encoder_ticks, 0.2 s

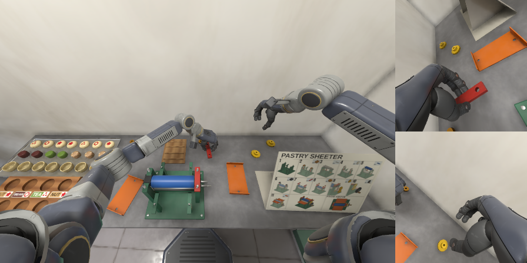R joints 68 92 -79 104 78 -67 28, 512 -269 1140, 0 0 -100, 98 18 0, 41, tips 15 19 125, 24 74 126, 6 75 126, -10 40 66, -21 39 59. L joints 13 58 -71 66 77 -62 -43, 516 -61 937, 1 0 -100, -10 99 0, 16, tips 15 -29 124, 24 -60 125, 6 -60 126, -10 -40 59, -21 -40 53. Torso joints 669. Base. Head 0 48. Camera 113 -2 1529, 67 0 -75, 0 -100 0
2821,3100,1149,3228,2940,1286,2370,41,15,19,125,24,74,126,6,75,126,-10,40,66,-21,39,59,2197,2705,1237,2799,2923,1340,1558,16,15,-29,124,24,-60,125,6,-60,126,-10,-40,59,-21,-40,53,669,0,0,2048,2049,2595

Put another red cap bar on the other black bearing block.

2821,3099,1148,3229,2939,1287,2371,41,15,19,124,24,74,126,6,75,126,-10,40,65,-21,39,59,2306,2705,1224,2944,2926,1268,1597,1,18,-58,113,22,-46,120,5,-46,119,-10,-41,57,-21,-40,52,670,0,0,2048,2049,2595
